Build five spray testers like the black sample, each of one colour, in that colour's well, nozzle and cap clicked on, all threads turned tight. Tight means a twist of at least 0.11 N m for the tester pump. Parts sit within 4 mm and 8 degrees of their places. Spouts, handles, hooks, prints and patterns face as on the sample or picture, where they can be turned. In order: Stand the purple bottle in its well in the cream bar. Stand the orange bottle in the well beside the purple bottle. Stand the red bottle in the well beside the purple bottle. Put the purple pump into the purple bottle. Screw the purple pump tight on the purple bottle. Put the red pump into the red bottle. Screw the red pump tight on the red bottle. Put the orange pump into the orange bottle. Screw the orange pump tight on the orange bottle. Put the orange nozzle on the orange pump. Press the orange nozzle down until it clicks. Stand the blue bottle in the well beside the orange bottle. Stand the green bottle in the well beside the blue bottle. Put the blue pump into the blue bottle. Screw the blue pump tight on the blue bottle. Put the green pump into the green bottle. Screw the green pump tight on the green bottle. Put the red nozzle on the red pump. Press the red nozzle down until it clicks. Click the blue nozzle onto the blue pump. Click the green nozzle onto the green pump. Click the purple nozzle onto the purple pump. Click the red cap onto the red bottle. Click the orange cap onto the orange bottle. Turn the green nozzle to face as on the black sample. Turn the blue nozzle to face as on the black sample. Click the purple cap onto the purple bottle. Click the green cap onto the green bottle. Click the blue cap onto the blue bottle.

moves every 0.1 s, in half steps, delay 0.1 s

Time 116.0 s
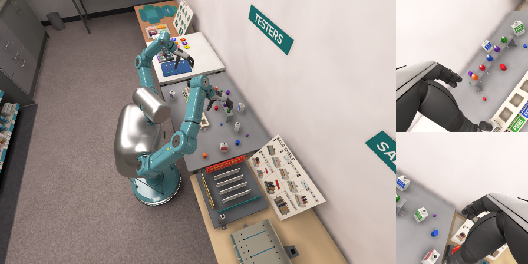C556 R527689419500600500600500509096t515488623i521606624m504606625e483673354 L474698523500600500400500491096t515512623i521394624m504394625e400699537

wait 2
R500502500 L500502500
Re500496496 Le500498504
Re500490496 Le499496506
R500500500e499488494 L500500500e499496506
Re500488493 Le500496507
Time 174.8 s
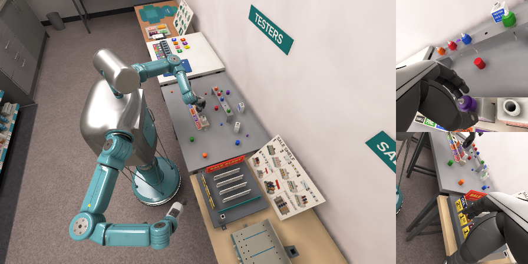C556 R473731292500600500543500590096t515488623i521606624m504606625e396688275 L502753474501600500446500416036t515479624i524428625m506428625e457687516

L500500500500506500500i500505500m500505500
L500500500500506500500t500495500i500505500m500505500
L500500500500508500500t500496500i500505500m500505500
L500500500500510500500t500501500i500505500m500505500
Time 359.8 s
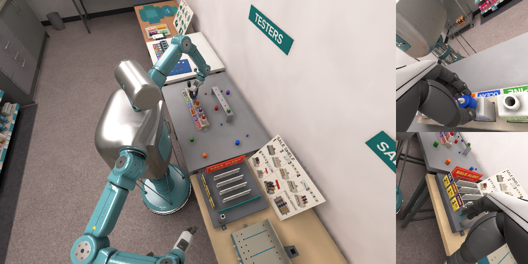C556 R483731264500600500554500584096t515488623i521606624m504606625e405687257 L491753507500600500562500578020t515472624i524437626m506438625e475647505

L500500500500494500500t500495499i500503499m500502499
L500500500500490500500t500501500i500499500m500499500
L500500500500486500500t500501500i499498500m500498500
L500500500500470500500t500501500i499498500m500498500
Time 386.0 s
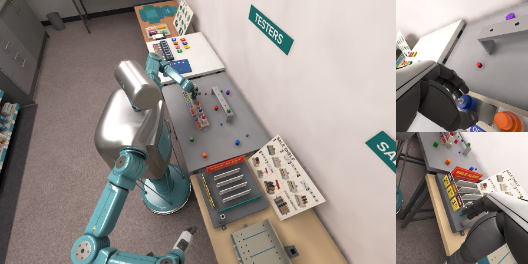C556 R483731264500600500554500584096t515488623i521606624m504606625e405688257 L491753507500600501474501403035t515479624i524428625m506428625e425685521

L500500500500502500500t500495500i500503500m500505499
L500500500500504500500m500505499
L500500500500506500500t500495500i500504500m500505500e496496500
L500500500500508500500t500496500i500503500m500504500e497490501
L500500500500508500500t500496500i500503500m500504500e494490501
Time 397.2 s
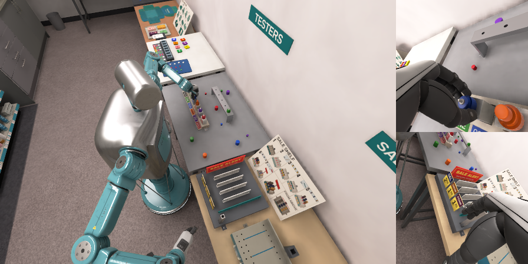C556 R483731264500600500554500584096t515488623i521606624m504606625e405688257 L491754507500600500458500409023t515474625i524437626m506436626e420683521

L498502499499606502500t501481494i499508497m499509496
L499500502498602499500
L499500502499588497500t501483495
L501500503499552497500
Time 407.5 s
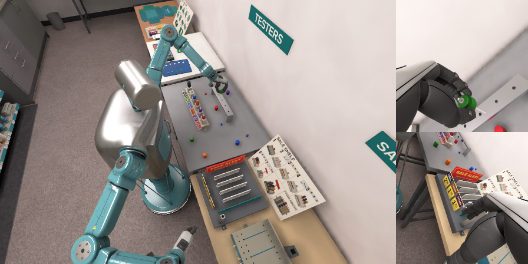C556 R483731264500600500554500584096t515488623i521606624m504606625e405688257 L536722490501600501407502463019t514471624i525438626m506438625e456638511

L417502568502456501500e435486506
L414502566502456501500e439476495
L412502565502456501500e444468488
L411504562502456501500e447468486
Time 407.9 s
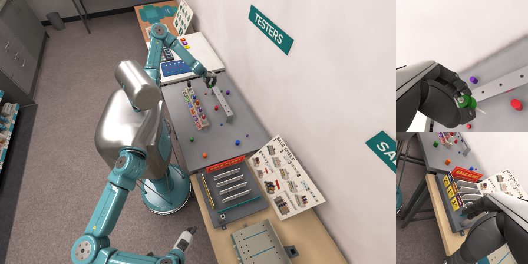C556 R483731264500600500554500584096t515488623i521606624m504606625e405688257 L518722504501600501424502435019t515471624i525438626m506438625e442636513

L409506559502458501500e454470483
L408512556502458501500e458476483
L410518552502456501500e468484487
L421530543502460501500
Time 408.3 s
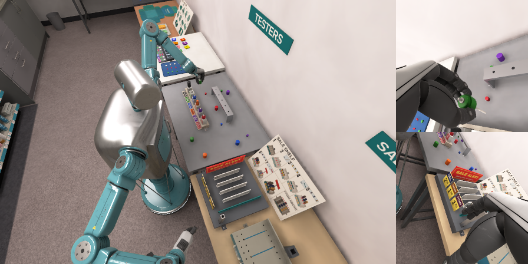C556 R483731264500600500554500584096t515488623i521606624m504606625e405688257 L499724516501600502448502415019t515471624i525438626m506438625e431630509

L439538533502466501500
L464542520502476501500t503485496m500506498
L485536509502484501500t503487497i497509497m500505498
L496522502502490501500
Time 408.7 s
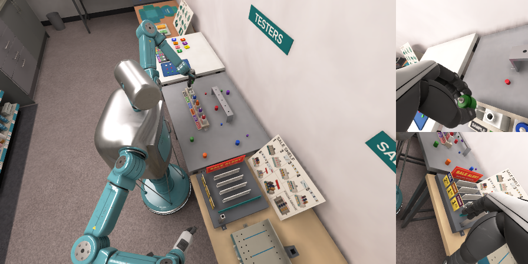C556 R483731264500600500554500584096t515488623i521606624m504606625e405688257 L486731524500600503470503405019t515471624i525438626m506438625e428632511

hold
Lm500504498
hold
L500502500
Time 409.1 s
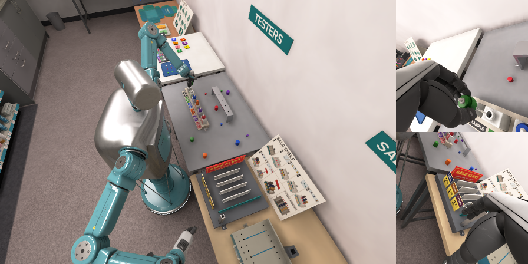C556 R483731264500600500554500584096t515488623i521606624m504606625e405688257 L485734524500600503475503403020t515472625i524438626m506438625e430635512

L500514500
L501528498
L501540498t502485496
L500546500501502498500t502484496i499510497m500505499
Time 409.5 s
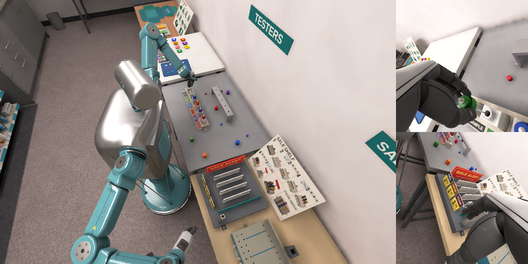C556 R483731264500600500554500584096t515488623i521606624m504606625e405688257 L485737524500600503475503403020t515472625i524438626m506438624e431637514

L500546500
L500542500m500505498
L500534500
L498528499
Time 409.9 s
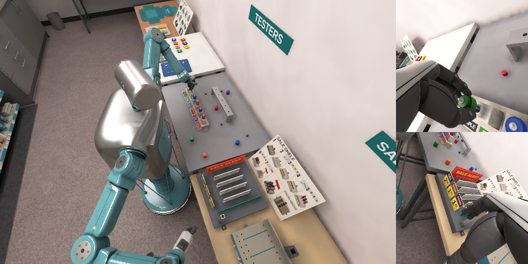C556 R483731264500600500554500584096t515488623i521606624m504606625e405688257 L485747524500600504474504404019t515472625i525438626m506438625e434645518

L500520500t503484496
L500514500
L500508500
L500506500
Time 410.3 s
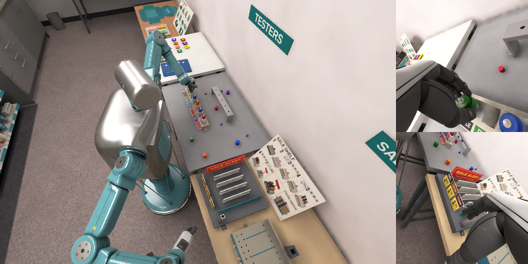C556 R483731264500600500554500584096t515488623i521606624m504606625e405688257 L485751524500600504474504404019t515472625i525438626m506438625e435650519

hold
hold
L500504500500524500500t503481494i497512496m500507497
L500504500498550499500
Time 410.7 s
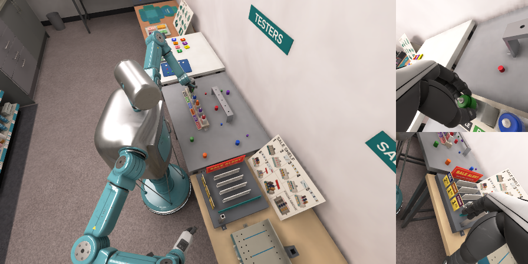C556 R483731264500600500554500584096t515488623i521606624m504606625e405688257 L485752524500600504474504404019t515472625i525438626m506438625e435650519

L500502500498580499500
L502502501500602500500t503482495
L500504500500608500500
L498504499500604500500
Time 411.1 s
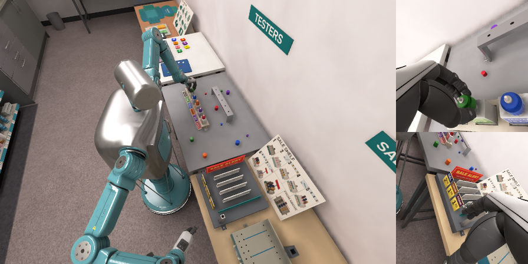C556 R483731264500600500554500584096t515488623i521606624m504606625e405688257 L486752524503600503436504423019t515472624i524438626m506438625e431643516

L496504500499586502500
L496504500499566502500
L497504501500556500500
L497506501502560501500
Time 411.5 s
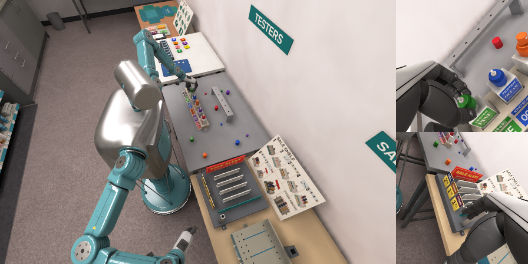C556 R483731264500600500554500584096t515488623i521606624m504606625e405688257 L486752524503600500401504486019t515472624i524438626m506438624e417647516

L497506501500574500500e459578505
L500506500500584500500
L503502499498596499500
L501502498500608500500
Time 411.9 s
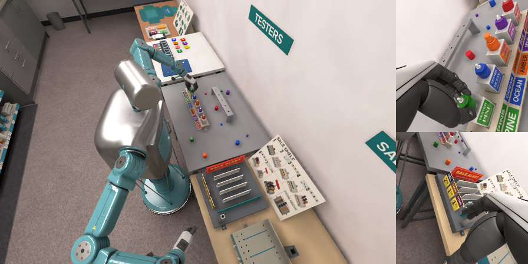C556 R483731264500600500554500584096t515488623i521606624m504606625e405688257 L485752524503600499407503536019t515472624i524438626m506438624e409662517

L501502498500614500500
L500502500499614502500
L500502500499614502500
L501502498498614499500
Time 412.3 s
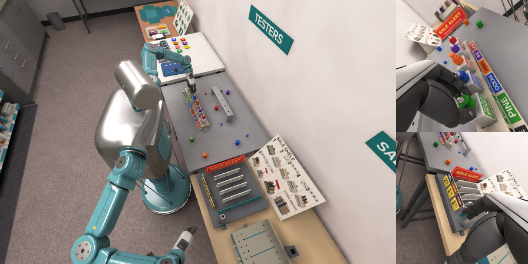C556 R483731264500600500554500584096t515488623i521606624m504606625e405688257 L485752524502600497462503592019t515472624i524438626m506438624e424670522

L501502498500610500500
L500502500499604502500
L500502500499582502500
L500502500500554500500
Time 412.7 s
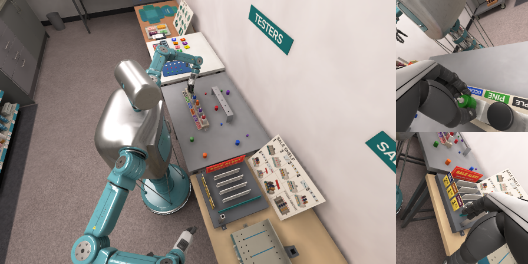C556 R483731264500600500554500584096t515488623i521606624m504606625e405688257 L485752523499600496539504592019t515472624i524438626m506438624e441675522

L500502500500530500500
hold
hold
L500502500500496500500t502484496i499510497m500505498
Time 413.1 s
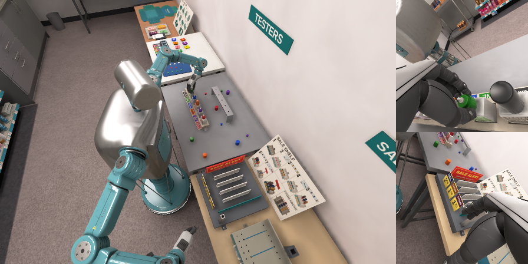C556 R483731264500600500554500584096t515488623i521606624m504606625e405688257 L485753523498600496562504579019t515472624i524438626m506438624e445676522

L500502500500494500500t501493498i499504499m500502499
L500502500500492500500t500501500i500499500m500499500
L500502500500490500500m500499500
L500500500500488500500t501502500i500498500m500499500
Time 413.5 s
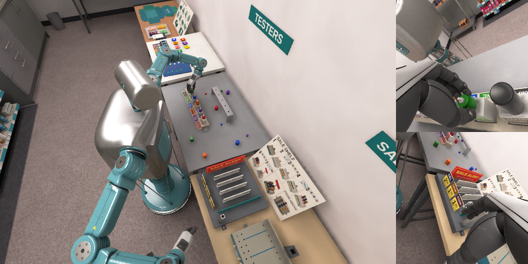C556 R483731264500600500554500584096t515488623i521606624m504606625e405688257 L485753523498600496559504581021t515473624i524437626m506437625e445676522

L500500500500486500500t501502500i500498500m500498500
L500502500500480500500t501504500i499495500m500496500
L500502500500474500500t500506500i499492500m500493500
L500500500500470500500t500503500i500494500
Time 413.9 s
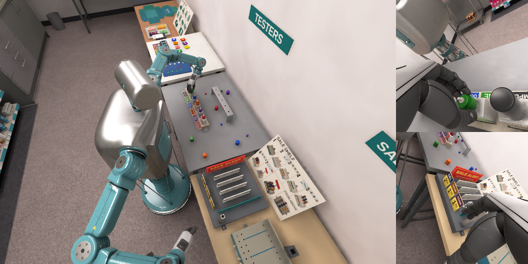C556 R483731264500600500554500584096t515488623i521606624m504606625e405688257 L485753523498600497550504587026t515475625i524434626m506434625e443676522

L500498500500462500500
Re502500501 L497498501500436500500e453490504
L497500501503408499500
L498500499503390499500
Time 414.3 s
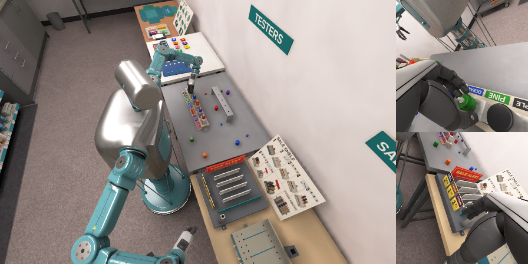C556 R483731264500600500554500584096t515488623i521606624m504606625e405688257 L485753523499600497520503598035t515478624i524428626m506429625e438674523

L498500499502384501500e402474491
L500498500500382500500
L500498500501382498500
L498498499501386498500e428456476
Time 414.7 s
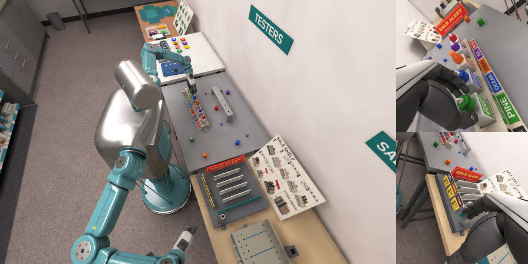C556 R483731264500600500554500584096t515488623i521606624m504606625e405688257 L485753523501600499441502580035t515478624i524428626m506428625e418669521

L500498500501394498500
L500498500500412500500
L500498500500432500500
L503498499500444500500
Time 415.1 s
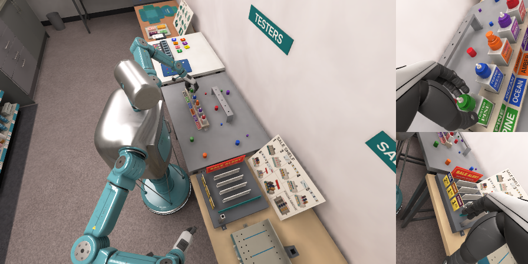C556 R483731264500600500554500584096t515488623i521606624m504606625e405688257 L485752524501600500401501517035t515478624i524428626m506428625e410656517

L503498499501446498500
L503500499501440498500e564454495
L502502501500424500500
L501502503499412502500
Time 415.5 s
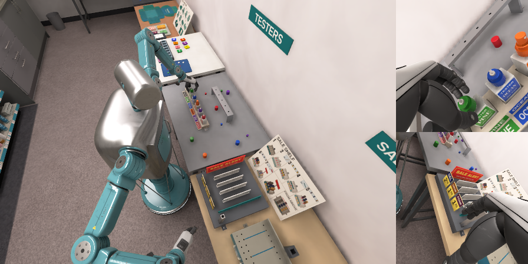C556 R483731264500600500554500584096t515488623i521606624m504606625e405688257 L485752523502600500403502474035t515478624i524428626m506428625e423644516

L499502502499400502500
L499502502499390502500
L494500501501406503500
L494500501501432503500
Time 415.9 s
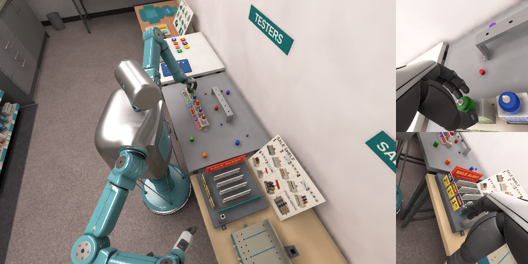C556 R483731264500600500554500584096t515488623i521606624m504606625e405688257 L486752523501600500436501423035t515478624i524428626m506428625e435643517

L497500501501464503500
L500500500500486500500
hold
hold
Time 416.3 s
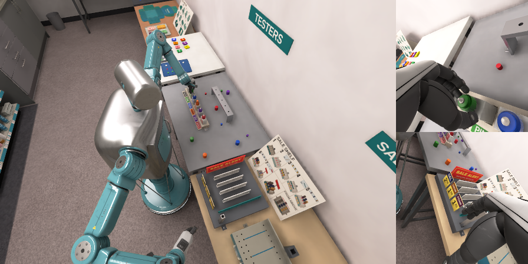C556 R483731264500600500554500584096t515488623i521606624m504606625e405688257 L485752523500600500474500403035t515478624i524428626m506428625e437648519

hold
Le489510503
Le477520507
Le471524508
